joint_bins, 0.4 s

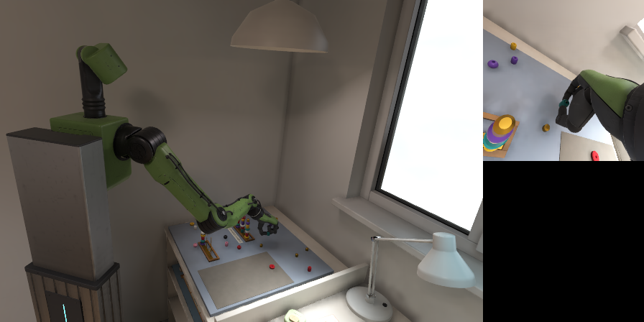R joints 7 38 72 -60 61, 467 -555 834, 0 -11 -99, 50 -86 10, 4, tips 18 33 106, 19 58 109, 7 44 66, -10 41 59. Torso joints 795. Base. Camera -734 -671 1624, 92 21 -33, 25 -97 7

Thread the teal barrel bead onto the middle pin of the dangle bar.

86 129 203 108 125 0 128 128 128 128 128 128 128 128 128 128 128 128 128 128 128 128
